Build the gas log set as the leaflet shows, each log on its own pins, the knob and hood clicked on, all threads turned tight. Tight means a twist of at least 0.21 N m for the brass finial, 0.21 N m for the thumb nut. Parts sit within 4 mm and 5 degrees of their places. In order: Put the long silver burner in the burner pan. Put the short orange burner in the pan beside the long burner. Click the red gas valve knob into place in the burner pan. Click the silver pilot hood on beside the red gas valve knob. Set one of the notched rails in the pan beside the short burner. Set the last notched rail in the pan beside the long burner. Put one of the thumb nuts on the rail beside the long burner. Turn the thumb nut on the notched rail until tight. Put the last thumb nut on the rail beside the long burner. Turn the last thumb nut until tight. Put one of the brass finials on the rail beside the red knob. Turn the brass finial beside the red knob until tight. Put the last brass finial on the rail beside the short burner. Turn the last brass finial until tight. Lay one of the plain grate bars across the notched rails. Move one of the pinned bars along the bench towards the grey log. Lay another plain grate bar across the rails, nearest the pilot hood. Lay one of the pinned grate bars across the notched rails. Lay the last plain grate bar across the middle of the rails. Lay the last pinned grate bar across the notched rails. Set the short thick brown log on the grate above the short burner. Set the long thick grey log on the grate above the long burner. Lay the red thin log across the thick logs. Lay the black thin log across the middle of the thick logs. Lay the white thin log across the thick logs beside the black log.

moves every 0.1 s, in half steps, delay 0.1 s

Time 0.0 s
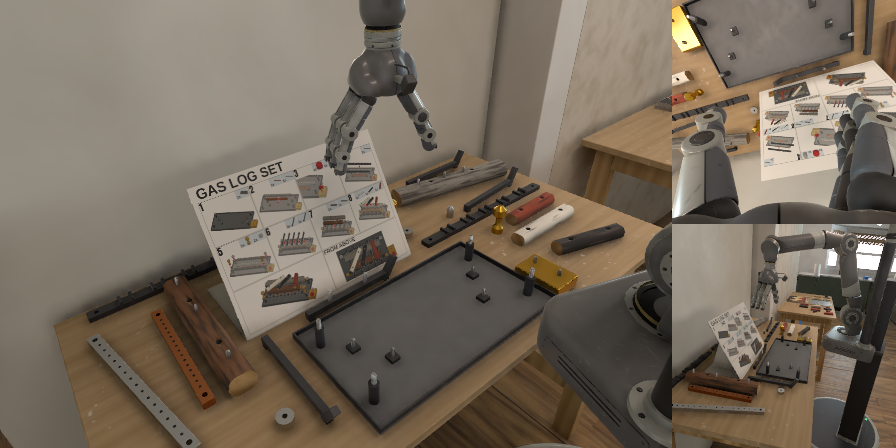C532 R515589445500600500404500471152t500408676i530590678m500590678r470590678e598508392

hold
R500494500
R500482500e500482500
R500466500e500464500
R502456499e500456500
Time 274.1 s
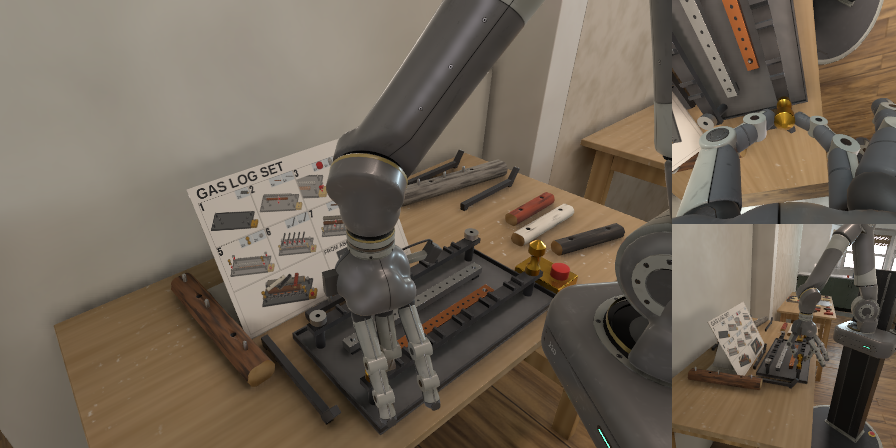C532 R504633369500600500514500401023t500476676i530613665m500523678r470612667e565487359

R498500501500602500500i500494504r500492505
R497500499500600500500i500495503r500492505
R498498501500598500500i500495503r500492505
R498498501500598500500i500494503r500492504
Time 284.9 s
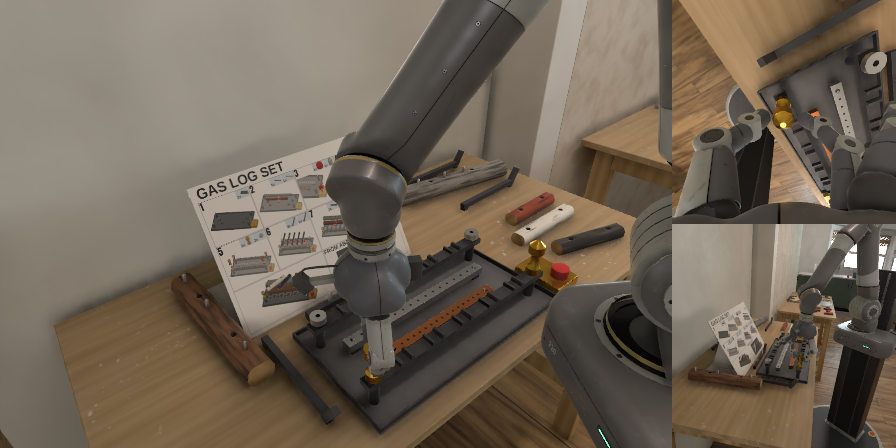C532 R504633369500600501471499596037t500469676i530625657m500529678r470625657e563486353

R499500498500404500500
R499500498500404500500
R500498500500404500500
R501498502500402500500
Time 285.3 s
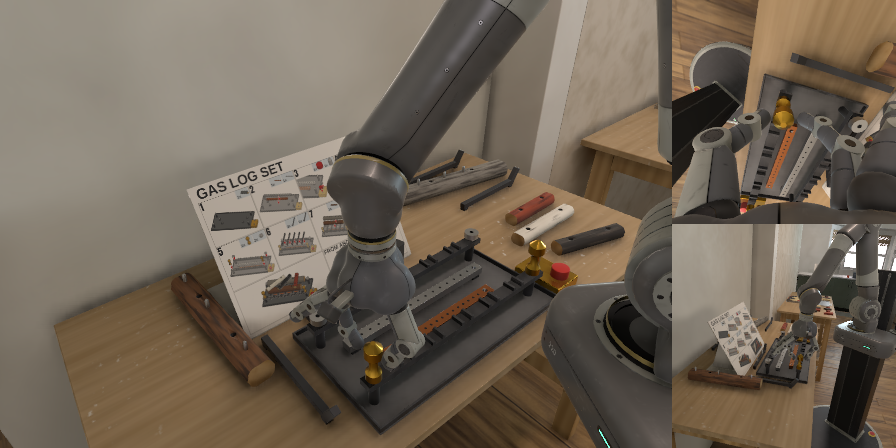C532 R504633369499600500419499558037t500469676i530625657m500529678r470625657e564487354

R500500500500402500500
R500500500500404500500
R500500500500404500500
R500500500500404500500
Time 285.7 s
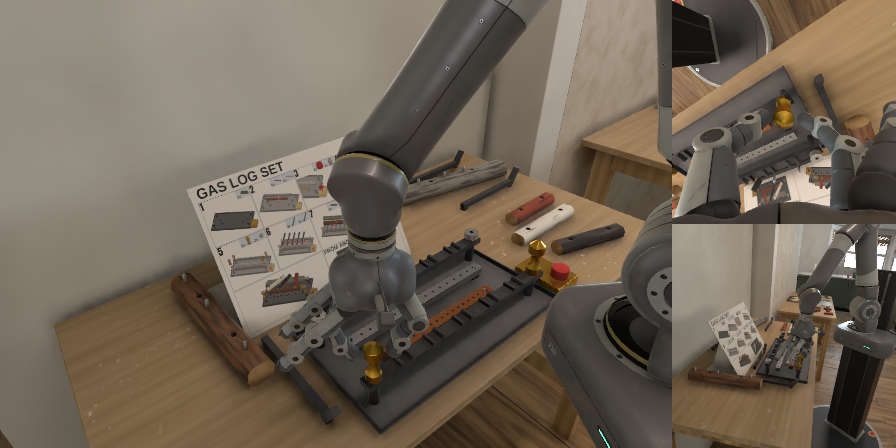C532 R504633369499600500403499477037t500469676i530625657m500529678r470625657e564487355

R500500500500404500500
R500500500500402500500
R500500500500402500500
R500500500500402500500e503502518
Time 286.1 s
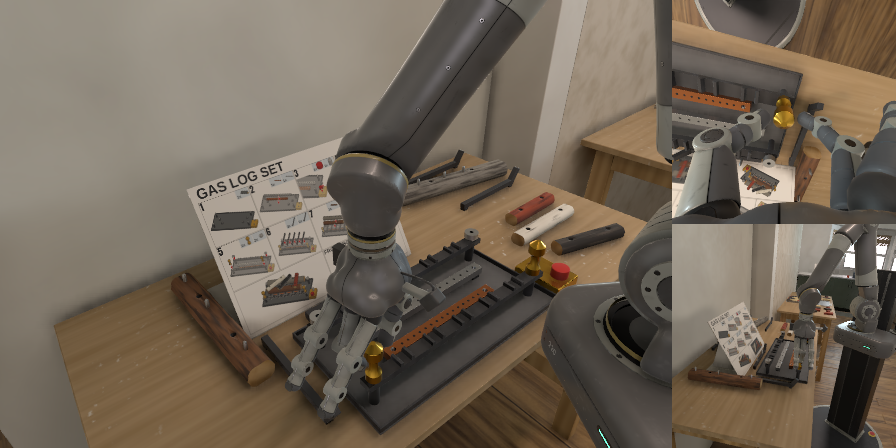C532 R504633369499600499446499416037t500469676i530625657m500529678r470625657e565487357

R500500500500400500500
R501500502500398500500
R500500500500398500500t500505500m500495500
R500500500500398500500
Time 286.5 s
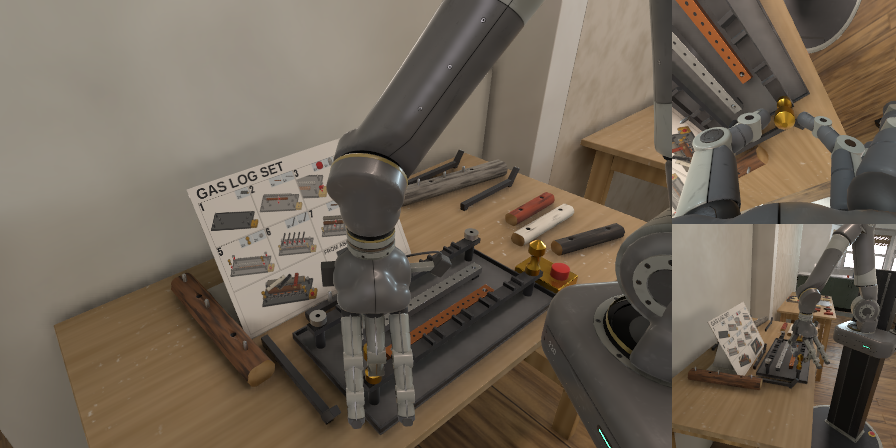C532 R504633369500600499521499402037t500469676i530625657m500529678r470625657e565487361

R500500500500404500500t500505500m500494500
R502500499500440500500t500505500m500494500
R500500500500478500500t500505500m500499500
Rt500502499m500496498
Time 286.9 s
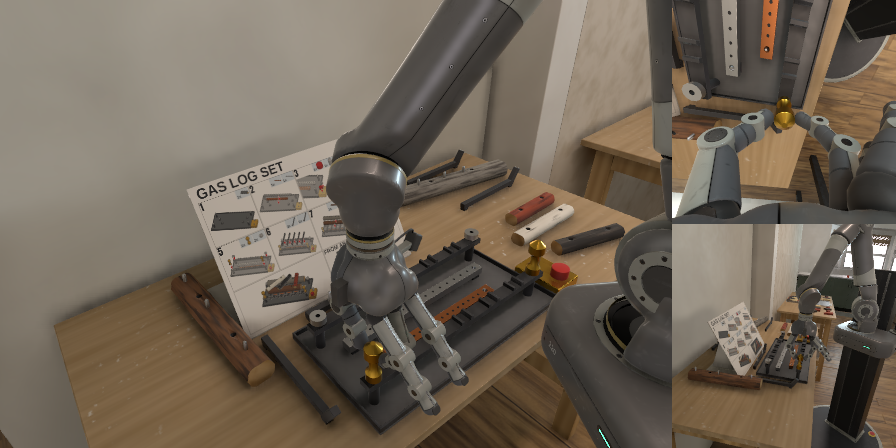C532 R504633369500600500571499429026t500474676i530625657m500524679r470625657e566487362

R500500500t500507497i500496504m500487495r500497503
R502500499500506500500t500512495i500493506m500478492r500493506
R500498500500540500500t500515494i500493506m500475490r500493506
R500498500500580500500i500492506m500477491r500492506
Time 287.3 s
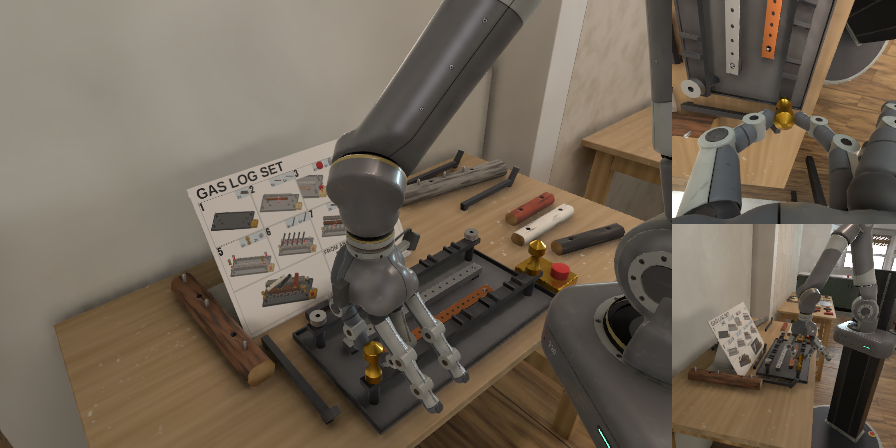C532 R504633369500600499567499426024t500476676i530620661m500522678r470621661e566487362

R500498500500598500500i500492506m500477491r500492506
R500498500500602500500t500515495i500492506r500492506
R498498501500602500500i500492505r500492505
R498498501500600500500i500492505r500492505
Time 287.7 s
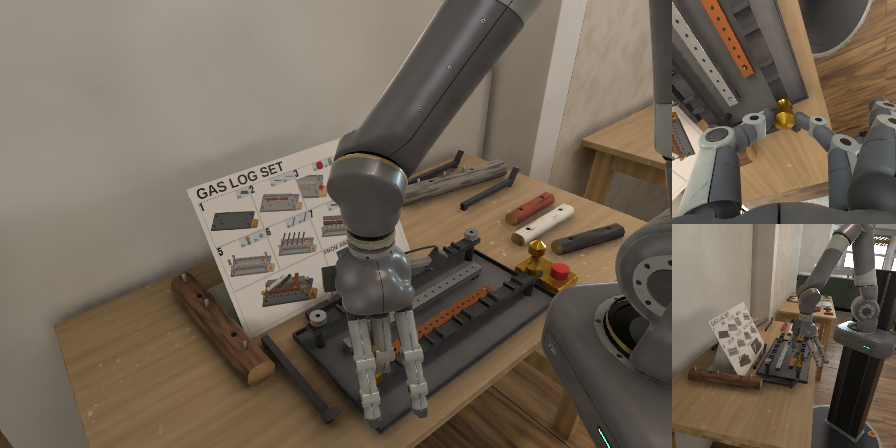C532 R504634369500600499498499400023t500476675i530611668m500522678r470612668e565487359

R498498501500600500500i500492505r500493504
R498498501500598500500i500492505r500492504
R498498501500596500500
R498498501502596499500r500494503
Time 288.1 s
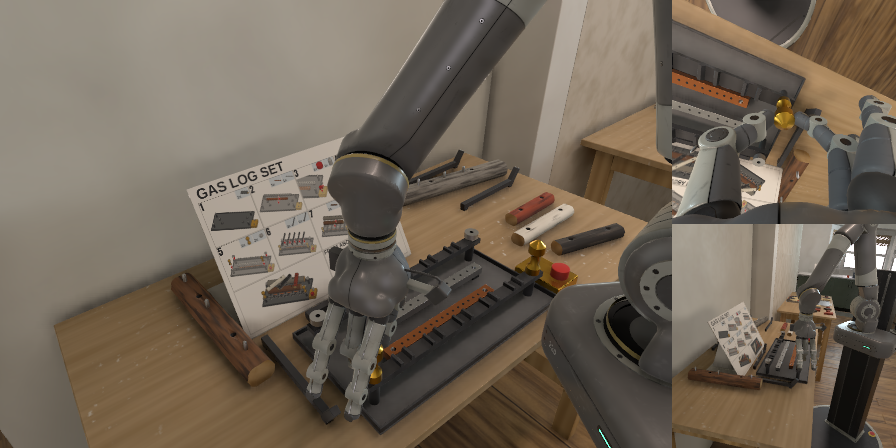C532 R504634369499600499429499430023t500476676i530602674m500522678r470602673e564487356

R499498503502596499500r500494503
R499498503500596500500
R499498503500596500500
R499498503500598500500
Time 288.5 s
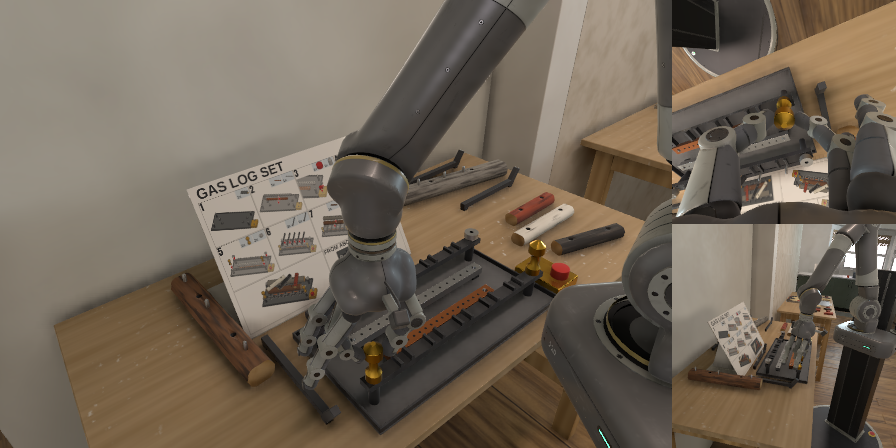C532 R504634368499600500400499497023t500476676i530600675m500522678r470596676e564487354

R499498503500596500500
R500498504500596500500
R500498504500596500500
R500498504500596500500
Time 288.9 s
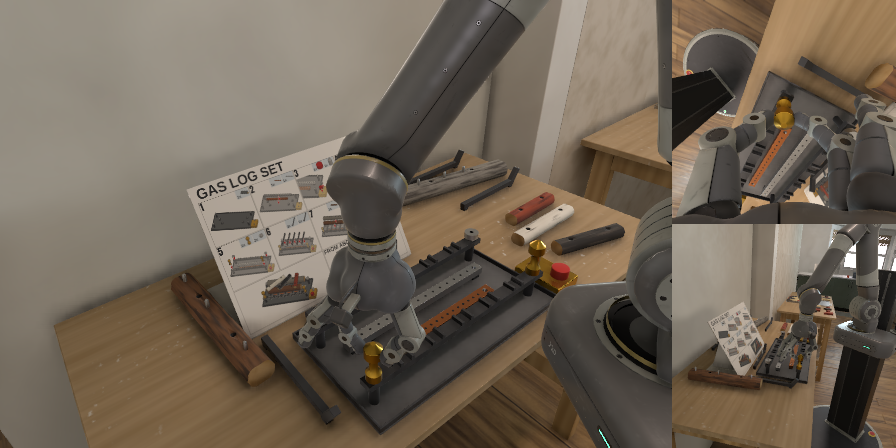C532 R504634368499600500425500566023t500476676i530600675m500522678r470595676e563486353

R502498504502596499500e500500500
R501498502502598499500
R501498502500598500500
R501498502500596500500
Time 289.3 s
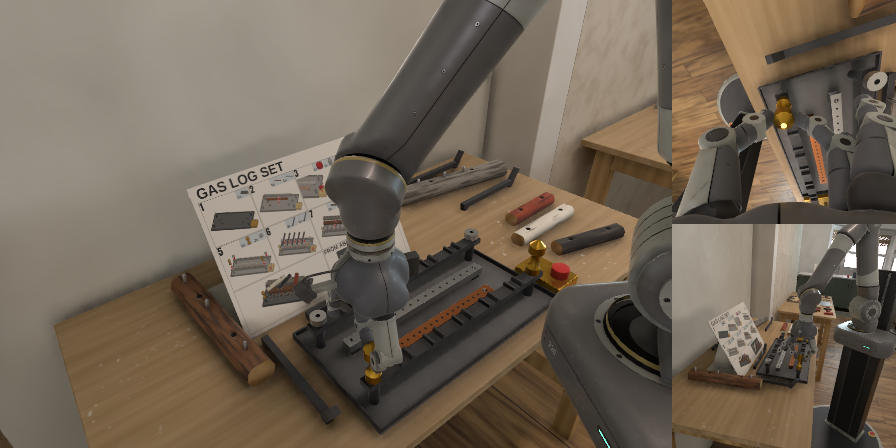C532 R504634369500600501491499600023t500476676i530600675m500522678r470595676e563486352

R501498502500596500500t500510497m500485495
R501498502500596500500t500502499m500496499
R501500502500592500500t500499500m500501500
R501500502502560499500t500498500m500502500
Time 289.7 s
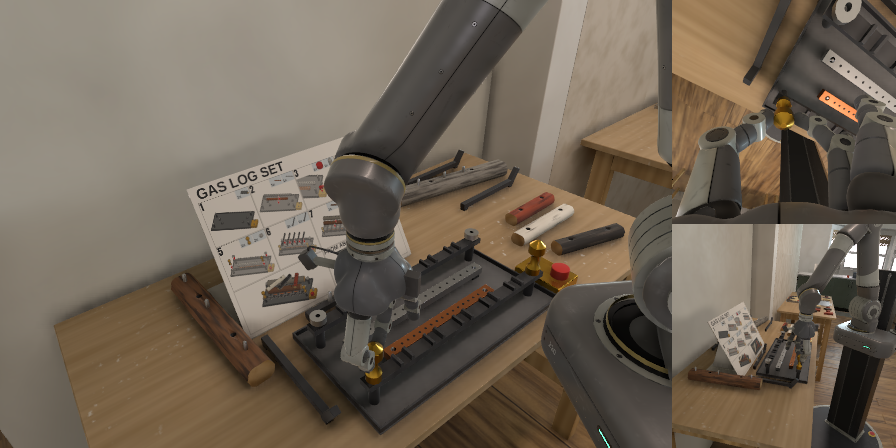C532 R504634369500600500560500580025t500474676i530600675m500523678r470595676e562486351

Rt500497500m500503500
R502500499500502500500t500495500i500503498m500505500r500504498
R502500499i500514491r500516491
Ri500515490r500522487
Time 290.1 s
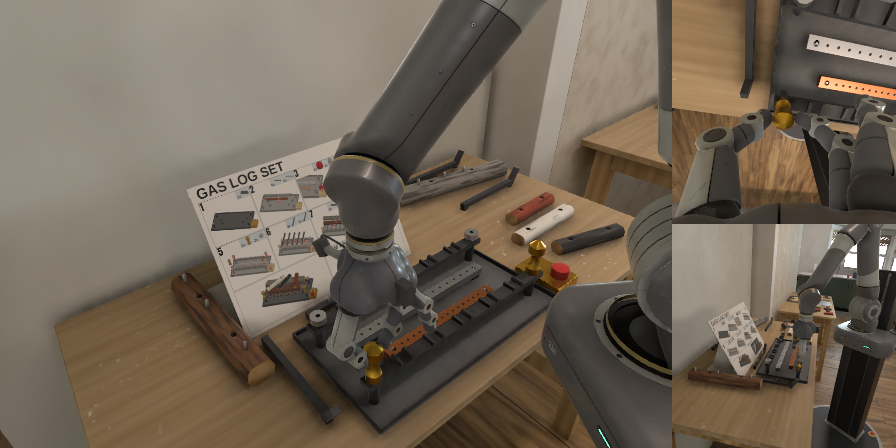C532 R504634369500600501574499567031t500471676i530600675m500526678r470596676e562486351

R500500500500494500500i500516489r500519488
R500500500500460500500i500513490r500514489
R498500501500422500500i500510492r500509493
R498500501500404500500r500506495
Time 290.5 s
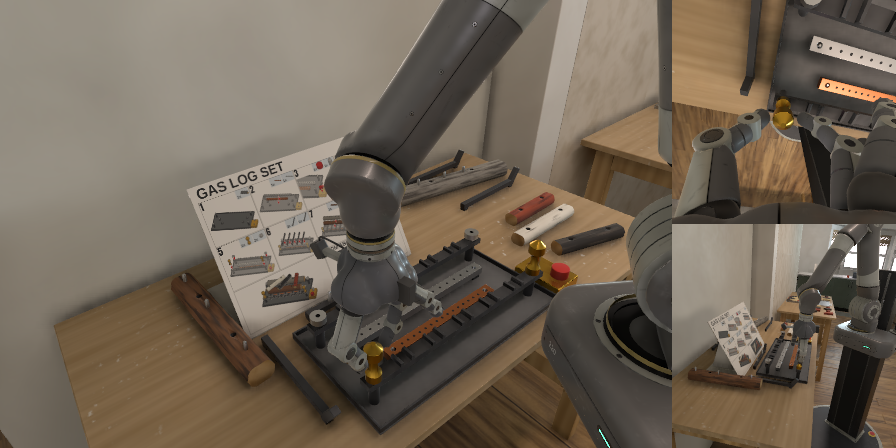C532 R504634369500600501557499582037t500468676i530620661m500529678r470619661e562486351

R499500498500400500500i500503497
R500500500500402500500r500501499
R500500500500404500500i500501499
R500500500500404500500r500504497
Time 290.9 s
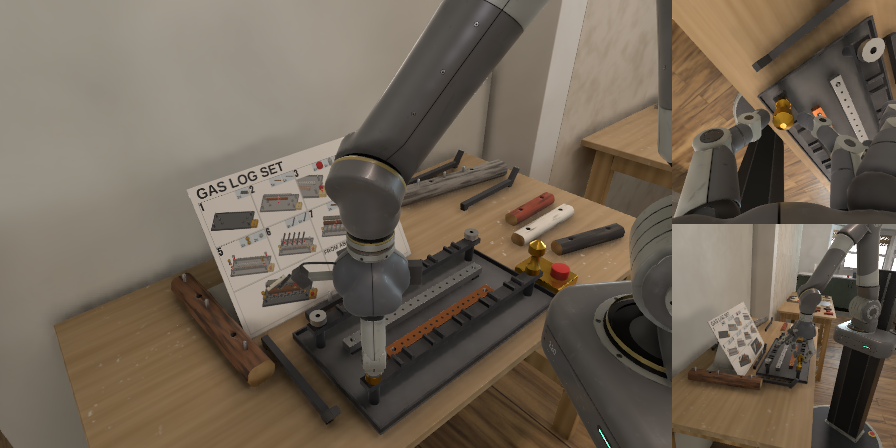C532 R504634369500600501485499599037t500468676i530624657m500529678r470622659e563486352

R500498500500406500500r500503497
R500498500500406500500t500504500m500496500r500501499
R500500500500406500500t500506500m500495500e504502514
R500500500499406498500m500495500
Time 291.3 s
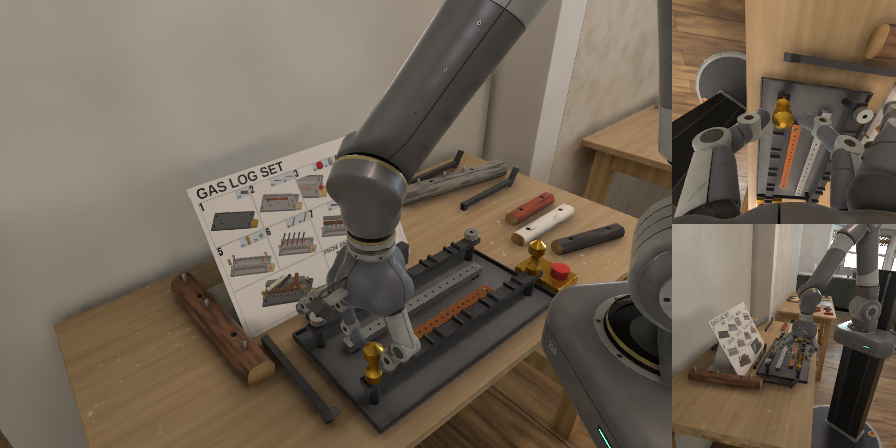C532 R504633369499600501422499562034t500470676i530624657m500527678r470625657e564486354

R500500500500430500500t500506500m500495500
R500500500498470501500t500501500m500495500
Rm500498500
R498500501t500517493i500497503m500475489r500497502
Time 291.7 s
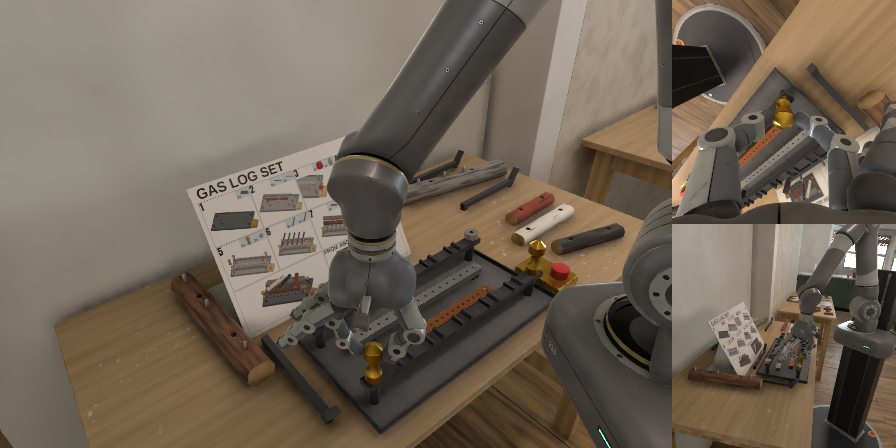C532 R504633369499600500403499526027t500473677i530624657m500523679r470624657e564486355

Rt500533485i500494505m500455475r500494505
R500500500500510500500t500542477i500493506m500445461r500493506
R500498500500526500500i500492506r500492506
R498498501500536500500i500492506m500445462r500492506
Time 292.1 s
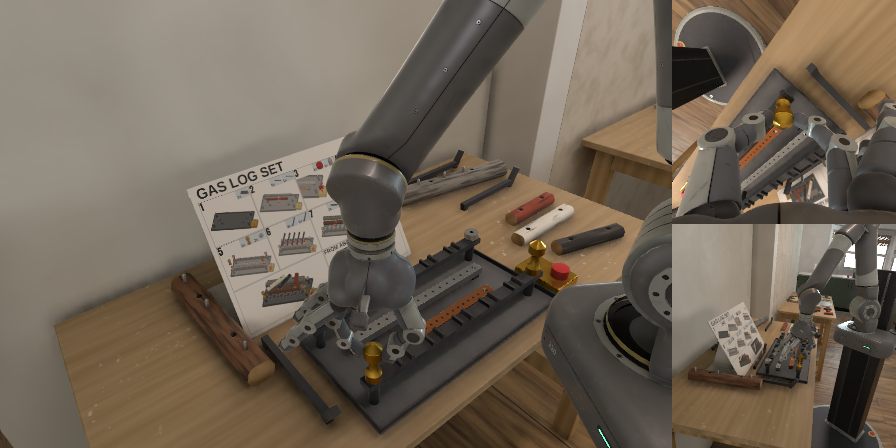C532 R504634369499600500405499532022t500475675i530619662m500521677r470619662e563487355

R498498501502538499500i500492506r500492506
R498498501502538499500i500492505r500492505
R498498501500538500500i500492505r500492505
R498498501500540500500i500492505r500492505
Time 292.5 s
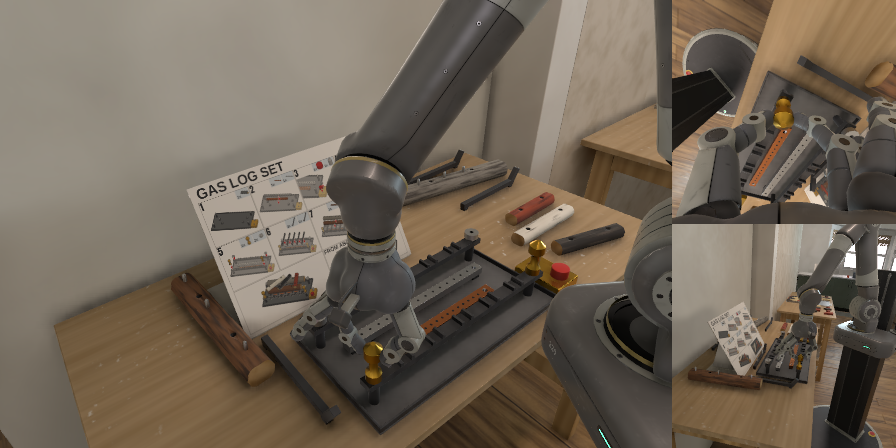C532 R504634369499600500418499558022t500476675i530609669m500521677r470608669e563487354

R498498501500538500500i500492505r500492505
R498498501500538500500i500492504r500493504
R498498501500540500500
R498498501500534500500i500495502
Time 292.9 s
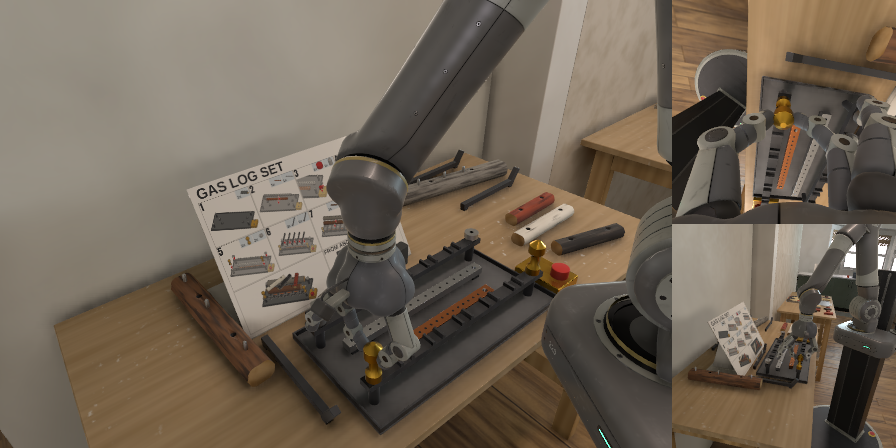C532 R504634369499600501438499578022t500476675i530599674m500521677r470600675e563486353

R498498501500522500500i500496502r500498501
R500500500500500500500
hold
hold
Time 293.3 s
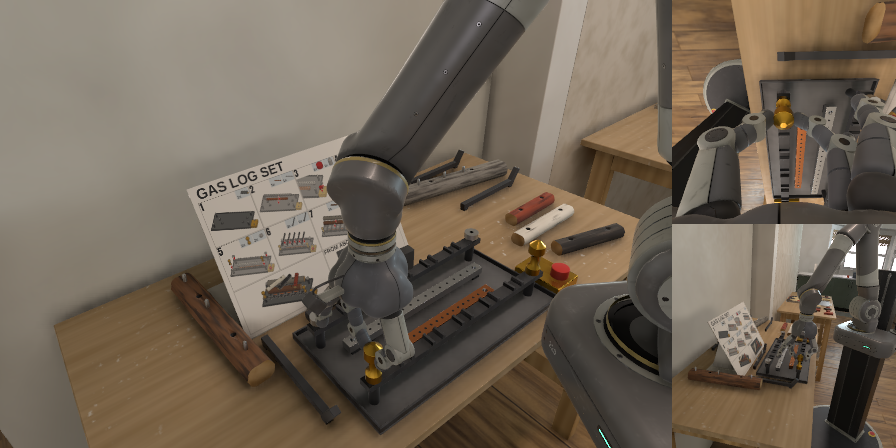C532 R504634369499600501445499583022t500476675i530595676m500521677r470598675e563486353

hold
hold
R500500500500516500500
R500498500500530500500
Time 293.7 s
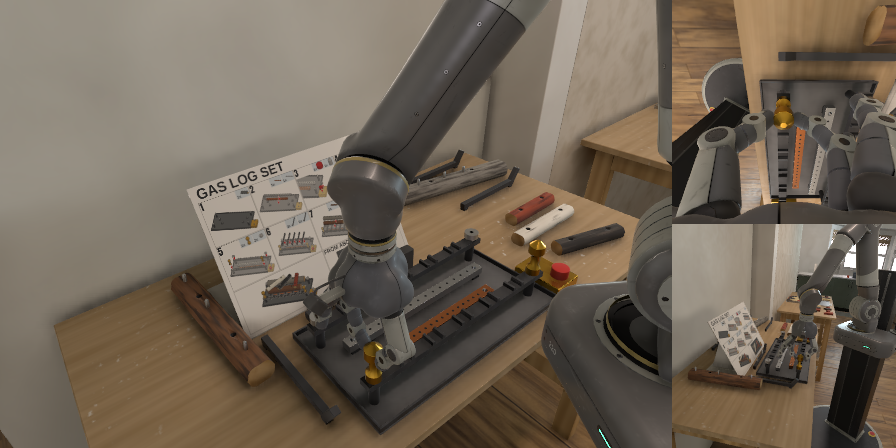C532 R504634369499600501449499586022t500476675i530594676m500521677r470598676e563486353

R500498500499536498500
R500498500499536498500
R500498500500522500500
hold
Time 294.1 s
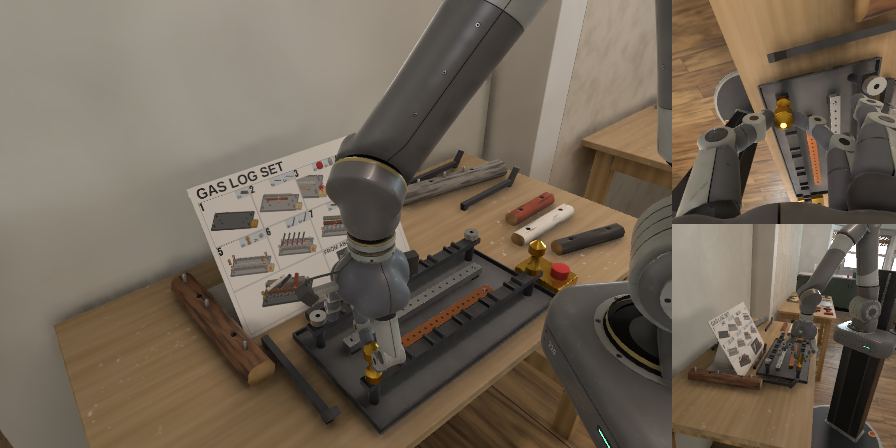C532 R504634369500600501468499595022t500476675i530594676m500521677r470598676e563486352

hold
R500498500500512500500
R500498500500522500500
R500498500497524499500
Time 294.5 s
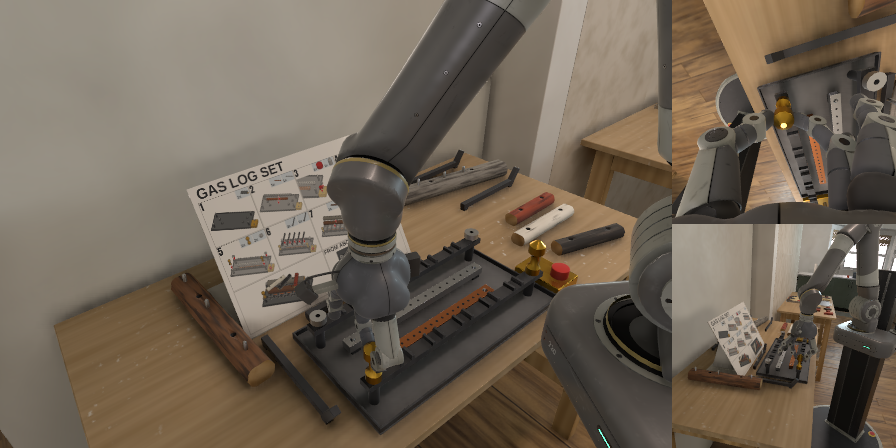C532 R504634369499600502475498597021t500476675i530594676m500521677r470598676e563486352

R500498500497522499500
R502498499500516500500
hold
hold
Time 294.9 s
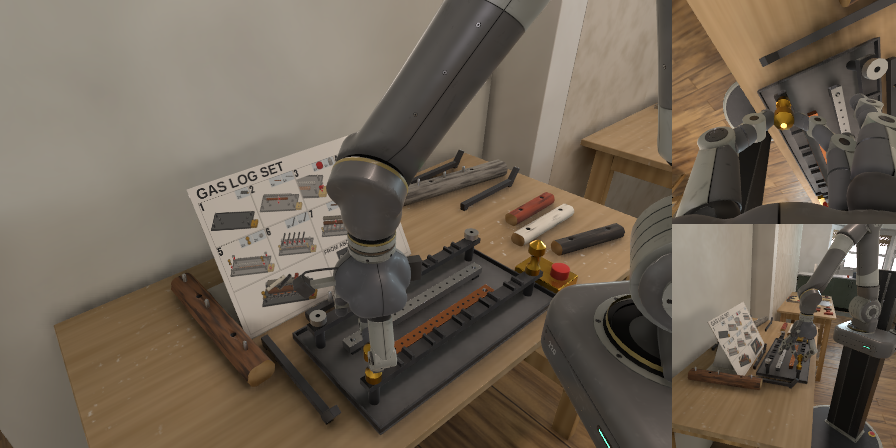C532 R504634369499600501484499599021t500476675i530594676m500521677r470598676e563486352

Rt500530486m500455474
R502496499t500511496m500483494
Rt500499500m500500501
Rt500498500m500502500
Rt500497500m500502500
Rt500496500m500503499
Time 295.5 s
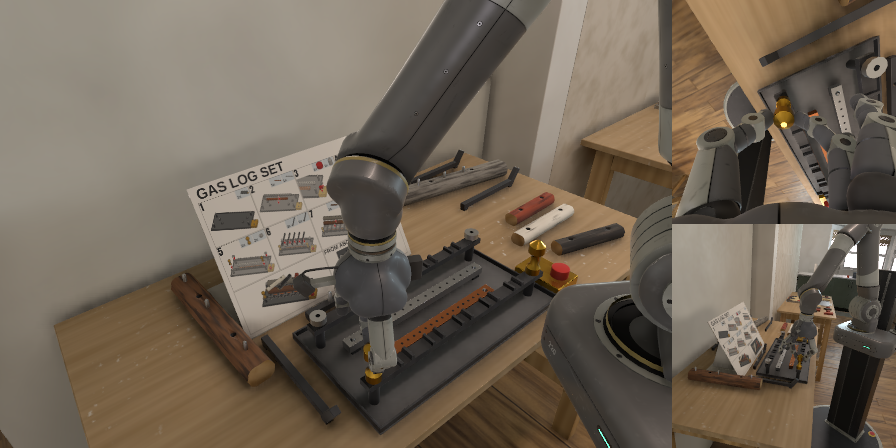C532 R504633369500600501485499599027t500474675i530594676m500524678r470598676e563486352

hold
Rt500499500
R500492500t500499500i500513494m500502500r500511494
R500482500i500519489m500502500r500516490
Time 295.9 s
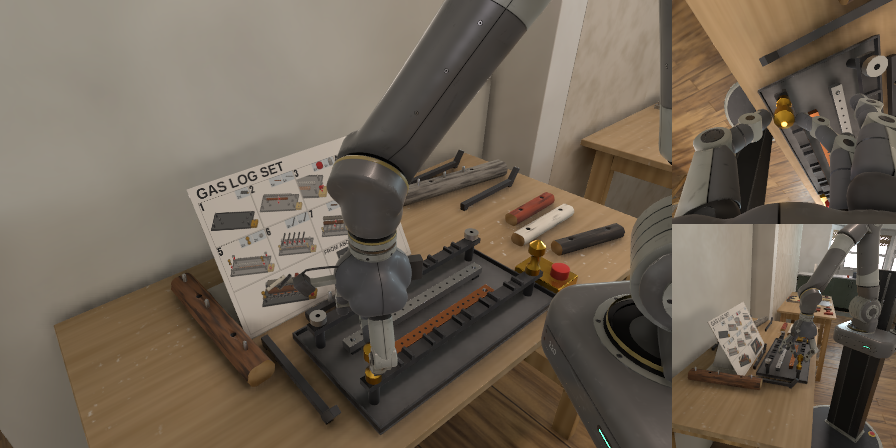C532 R504633368500600501486499599032t500471675i530595676m500526678r470598676e564486351

R499470498t500499500i500522486r500516490
R499458498i500517487r500514490
R500458500i500512491r500512490
R501470502i500507494r500509492
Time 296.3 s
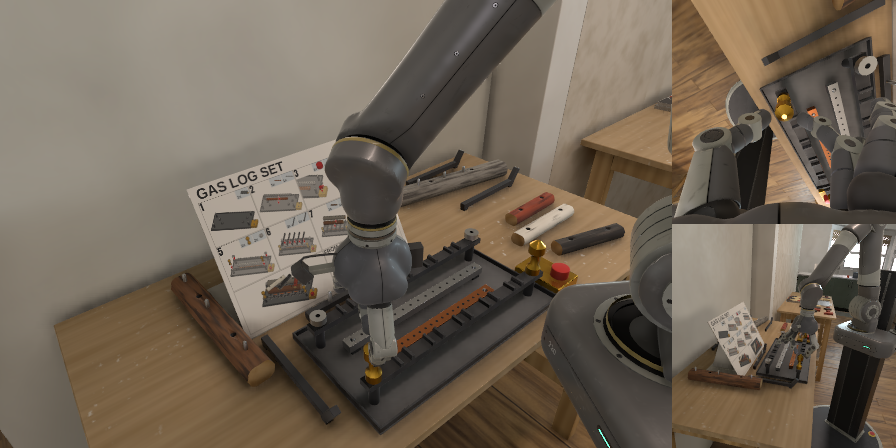C532 R504626368499600501486499599035t500470676i530619662m500528678r470617664e571485348

R498484501i500504497r500506495
R498494501
Ri500501499
Rt500499500
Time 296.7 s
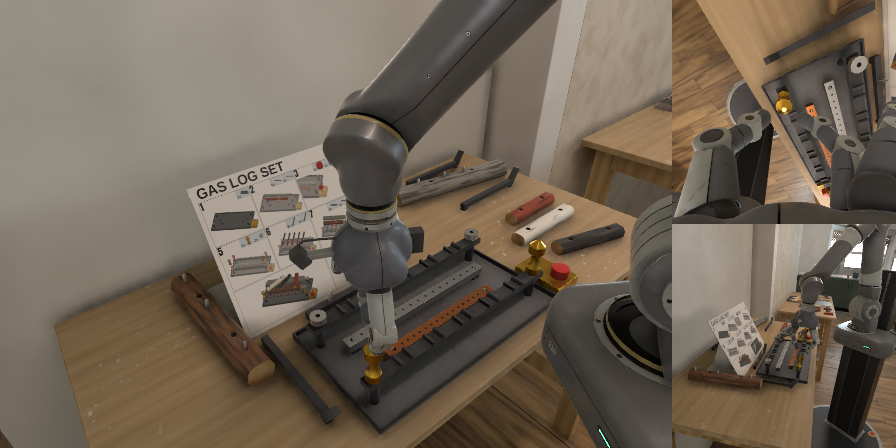C532 R504622368500600501486499599035t500470676i530624658m500528678r470625657e572484347

hold
Rt500495502i500499501m500505502r500498502
Rt500480506i500490508m500520505r500490508
Rt500463506i500478516m500536505r500478516
Rt500450501i500471518m500551500r500474517
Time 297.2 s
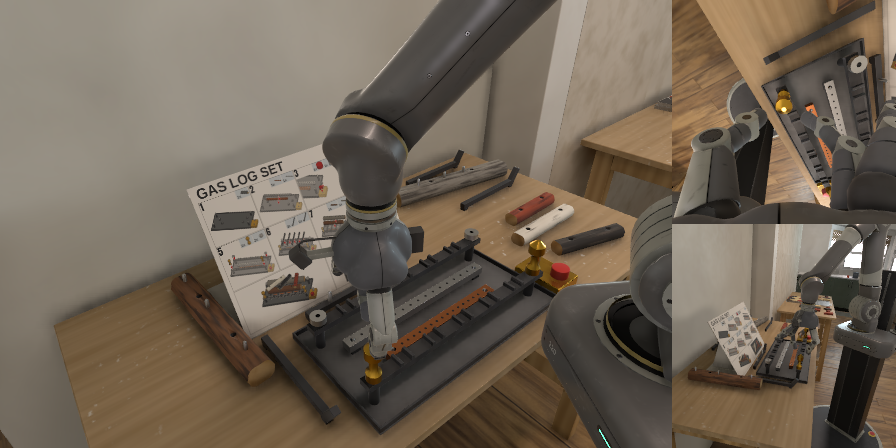C532 R504622369500600501486499599069t500454681i530615665m500546683r470615665e572484347

Rt500455495i500475513m500540496r500475513
Rt500470494i500485507m500528494
Rt500483495r500492503
hold
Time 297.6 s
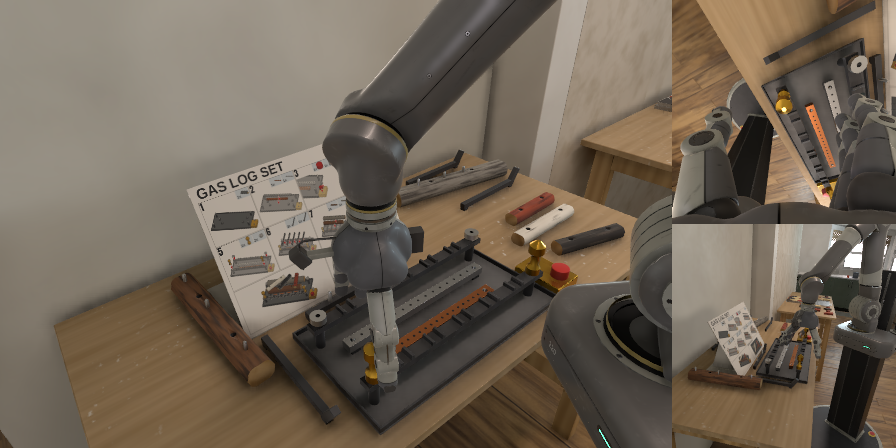C532 R504622368500600501486499599152t500411677i530591678m500588678r470591678e572484347

Rt500498499i500498501m500501500r500498501
R493504503500506500500t500508499i500490500m500490500r500490500
R481508506500518500500t500511499i500488500m500488500r500488500
R464516513501534497500t500510499i500489499m500489499r500489499
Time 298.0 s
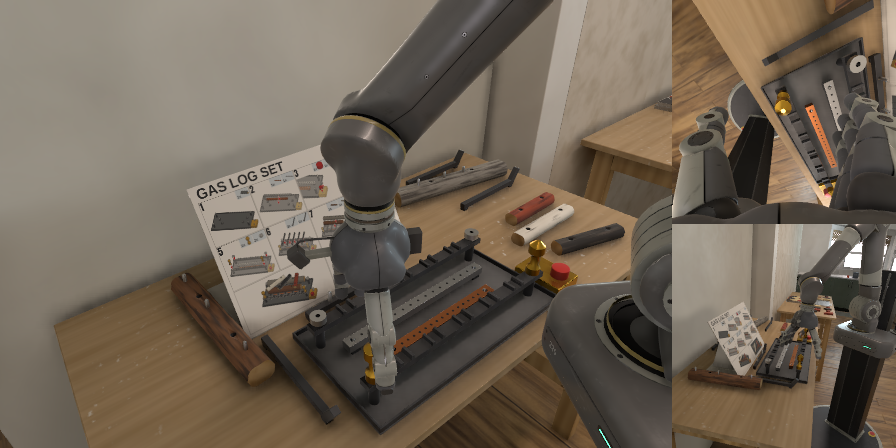C532 R502623369500600501492499600142t500415677i530582679m500581679r470581679e570485348

R445522518501552497500t500509499i500490499m500489499r500490499
R429530523504568498500t500508500i500489500m500488500r500489500
R419536529504578498500t500507500i500488500m500487500r500488500
R416538528504582498500t500507500i500488500m500487500r500487500
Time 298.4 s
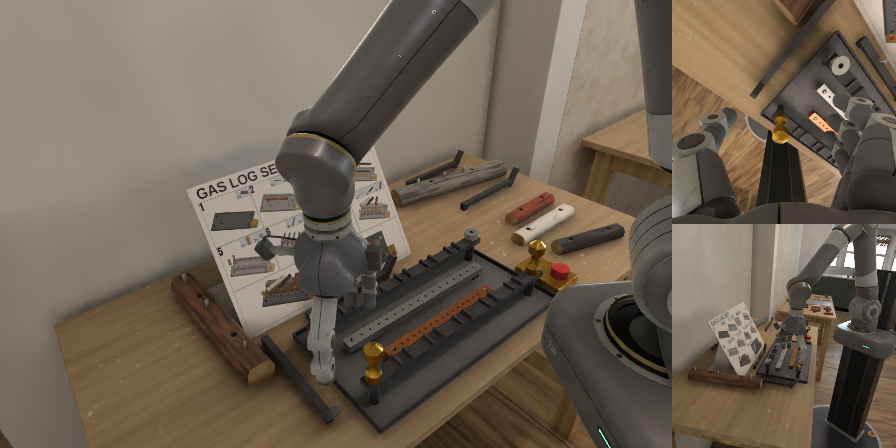C532 R487630374503600502541497591119t500425676i530568678m500567678r470568678e552490355

R418538527506580500500t500507500i500488500m500488500r500488500
R429544523506566500500t500508500i500488500m500487500r500488500
R454562515504542500500t500509499i500488500m500487500r500488500e433542517
R478570509503522503500t500510499i500488500m500488500r500488500e447536518
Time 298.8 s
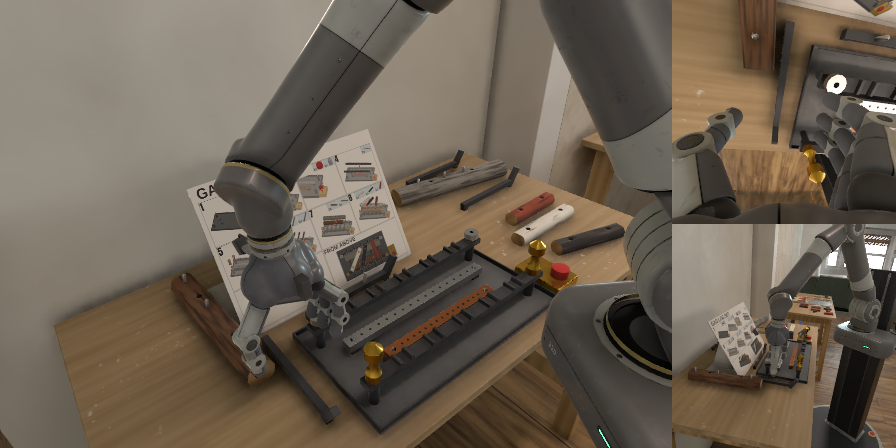C532 R473641379506600503579493561096t500433676i530554678m500552678r470554678e533500359

R493556505502508504500t500511500i500488500m500488500r500488500
R500536500t500511500i500488500m500488500r500488500
R504518498t500511500i500488500m500488500r500488500
Rt500511500i500488500m500488500r500488500
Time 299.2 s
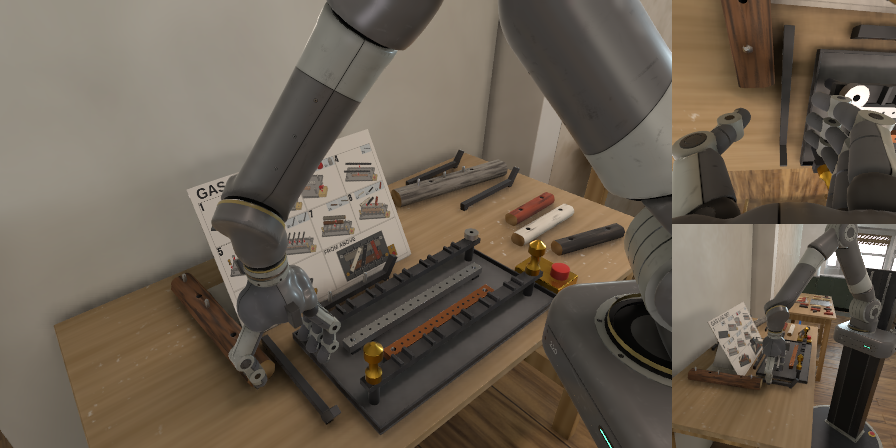C532 R472650379506600504581493558070t500445676i530540678m500538678r470539678e527504359

Rt500512500i500488500m500488500r500488500
Rt500512500i500488500m500488500r500488500
Rt500512500i500488500m500490500r500488500
Rt500512500i500495500m500495500r500495500
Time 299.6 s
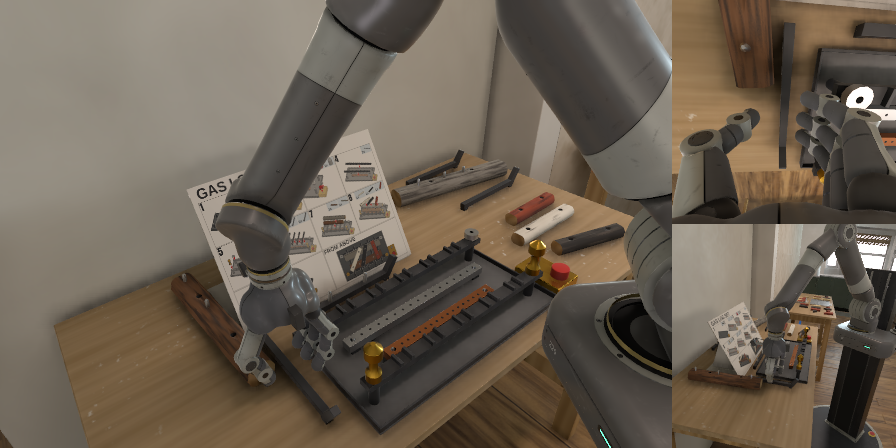C532 R472650379505600504581494558043t500458676i530526678m500524678r470525678e528504360

Rt500512500i500495500m500496500r500495500
Rt500512500i500497500m500498500
Rt500512500
Rt500502500m500498500r500498500
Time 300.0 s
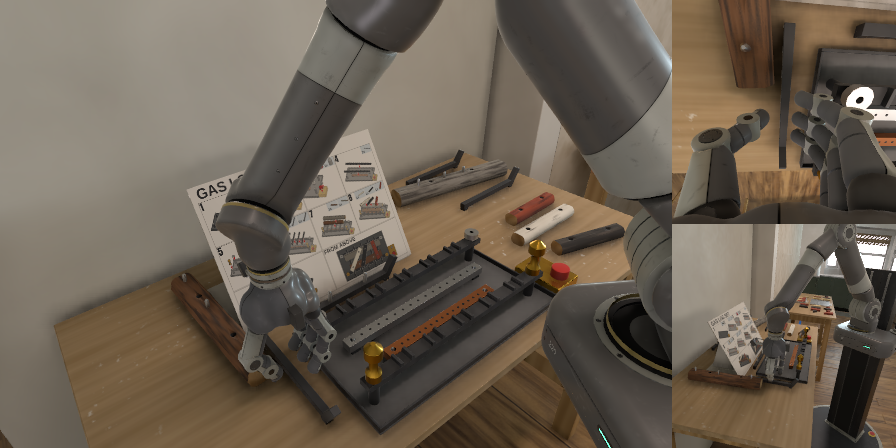C532 R472650379505600504581494558026t500471676i530521678m500520678r470521678e528504360

Rt500512496i500492498m500493498r500492498
R501504502t500501500i500501500m500501500r500501500
R500514504t500502500i500501500m500501500r500501500
R500524506t500500502i500504501m500504501r500504501
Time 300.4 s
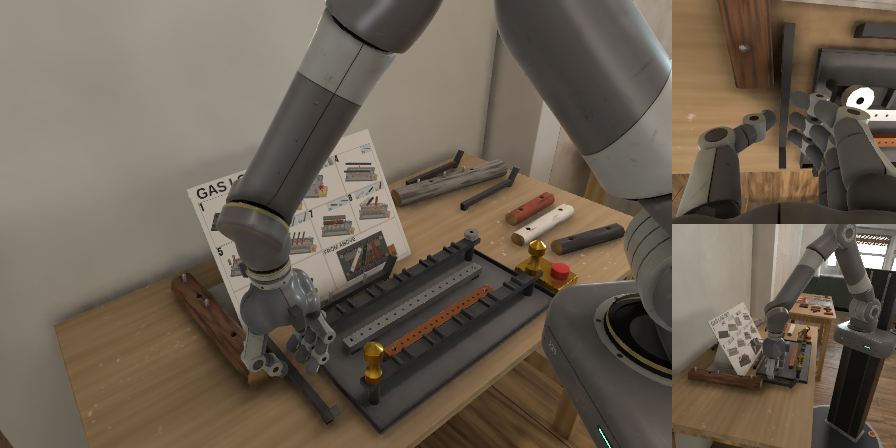C532 R472651380505600504581494558019t500476675i530519677m500519677r470519678e527504360

R502528504t500501501
R502526499
R499524498
R500524500
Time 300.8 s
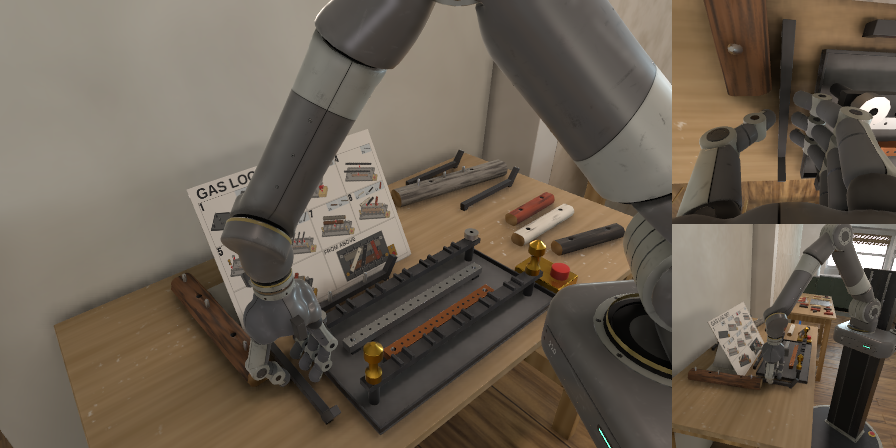C532 R472657380505600503581494558020t500477676i530521678m500520678r470520678e523508361

R500516500
R501506502t500505500i500495500m500495500r500495500
R501502502
R503502501t500505500i500495500r500495500
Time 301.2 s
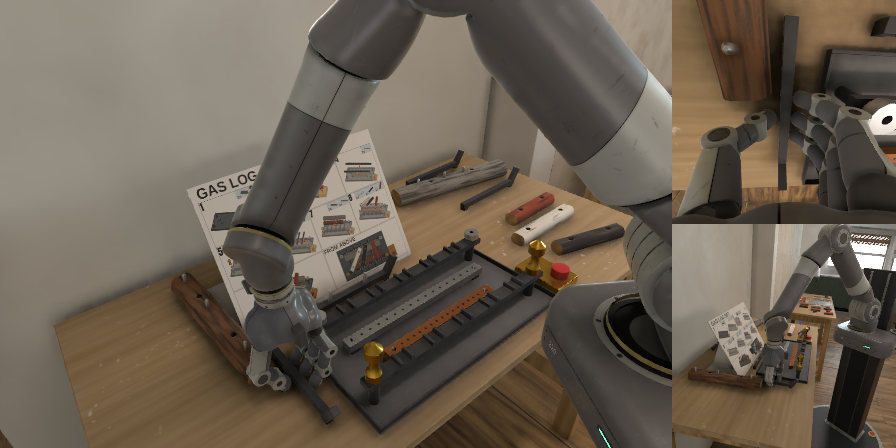C532 R472659380505600504581494558015t500480676i530518678m500518678r470518678e522509362

Rt500505500i500495500m500499500r500498500
Rt500501500i500495500m500501500r500501500
Rt500510496i500495498m500495498r500494498
R500502500t500525488i500487494m500486495r500485494
Rt500537478i500480490m500479491r500478491
